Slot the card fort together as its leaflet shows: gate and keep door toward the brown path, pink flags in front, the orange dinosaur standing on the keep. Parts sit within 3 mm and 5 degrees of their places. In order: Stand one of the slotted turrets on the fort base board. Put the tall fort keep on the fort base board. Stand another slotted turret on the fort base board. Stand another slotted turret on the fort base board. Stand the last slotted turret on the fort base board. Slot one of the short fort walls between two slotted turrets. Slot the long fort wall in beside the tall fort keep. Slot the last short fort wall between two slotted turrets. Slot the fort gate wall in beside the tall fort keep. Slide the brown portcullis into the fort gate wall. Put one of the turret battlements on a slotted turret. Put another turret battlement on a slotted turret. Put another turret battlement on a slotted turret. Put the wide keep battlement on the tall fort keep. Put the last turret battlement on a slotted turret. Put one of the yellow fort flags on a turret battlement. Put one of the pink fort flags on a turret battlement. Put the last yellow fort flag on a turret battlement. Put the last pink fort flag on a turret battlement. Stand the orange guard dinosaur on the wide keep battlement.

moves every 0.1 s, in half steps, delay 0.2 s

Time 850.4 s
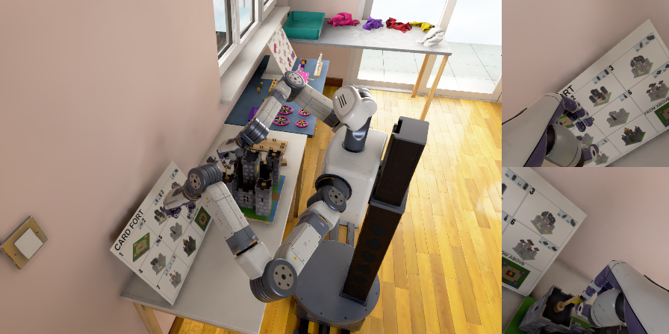C542 R470712489495600506407493537000t515539625i516553626m506545564r490542558l478541552e534661552 L439700418500600500596500473027t515474624i524432625m507432625r490460566l478461559e507695356

Rt500491500i499509500m500500502r500500502l501498502
Rt500494500i499507500m500497504l501498503
Rt500497500m500497505r500499506l500499505
Rm500499504l500500504
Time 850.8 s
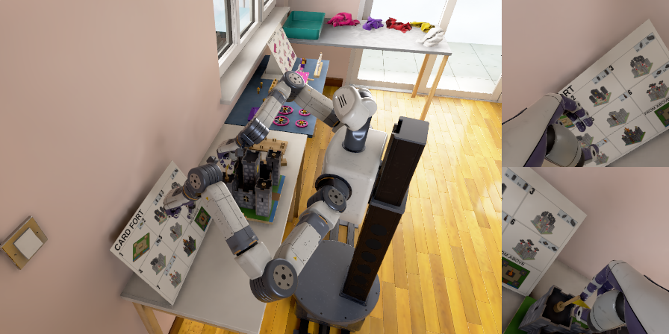C542 R470712489495600506407493537006t515531625i516561626m506544567r490542559l479539554e534661552 L439700418500600500596500473027t515474624i524432625m507432625r490460566l478461559e507695356

Rt500501500r500499505l500500503
Rm500500502r500500502
Rm500500502r500500502l501500502
Rm500500502
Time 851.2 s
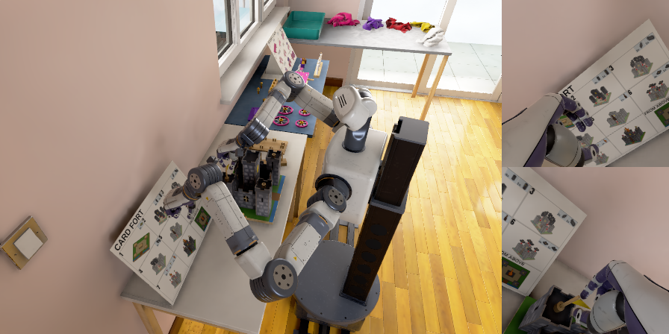C542 R470712489495600506407493537005t515532625i515562626m507542571r490541565l479539559e534661552 L439700418500600500596500473027t515474624i524432625m507432625r490460566l478461559e507695356

Rm500501502
R500498500
R500490500
R500480500m500501501
R500472500
R500468500
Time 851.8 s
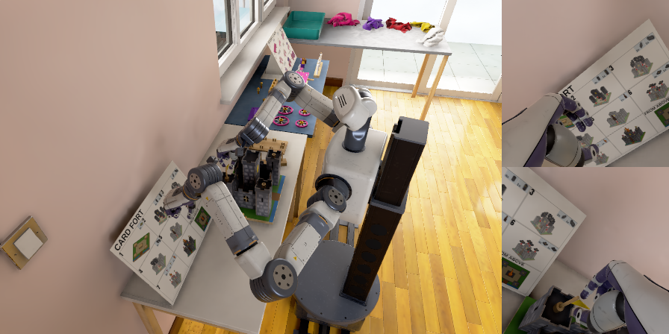C542 R470710489495600506407493537006t515532625i515562626m507543573r490541566l479539560e534660552 L439700418500600500596500473027t515474624i524432625m507432625r490460566l478461559e507695356

R500468500
R500472500
R500484500
hold
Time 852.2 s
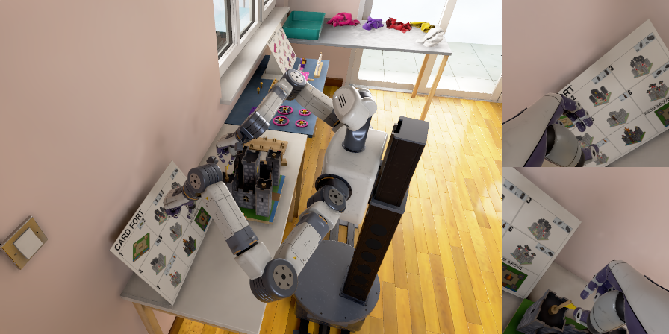C542 R470704489495600506407493537006t515532625i515562626m507544574r490541566l479539560e535658551 L439700418500600500596500473027t515474624i524432625m507432625r490460566l478461559e507695356

hold
R501478504
R506460513500496500500t500498500i500501500
R521464543499488498500e528486552
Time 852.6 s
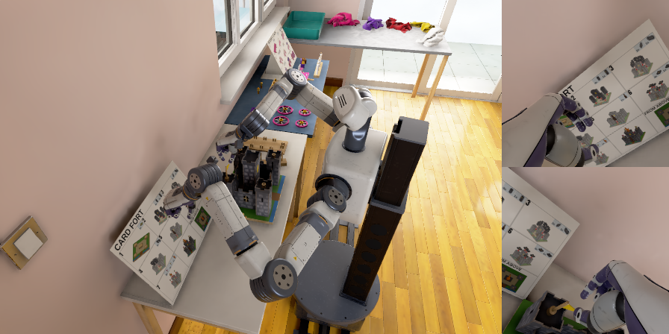C542 R470702489495600506407493537006t515532625i515562626m507544574r490541566l479539560e536657551 L439700418500600500596500473027t515474624i524432625m507432625r490460566l478461559e507695356

R535488575499478496500e542502593
R546514600499472496500e553520621
R548534606497470497500e558540627
R550542605497470497500e568548626
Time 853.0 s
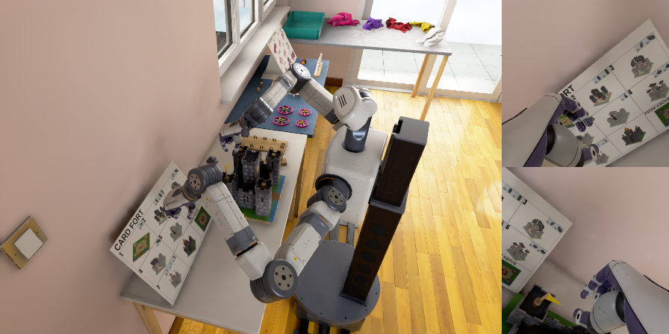C542 R476699502496600505403494525008t515530625i515563626m507544574r490541566l479539560e543657566 L439700418500600500596500473027t515474624i524432625m507432625r490460566l478461559e507695356

R550546605499470496500
R550544605499470496500
R549544608499470496500
R549544608499470496500
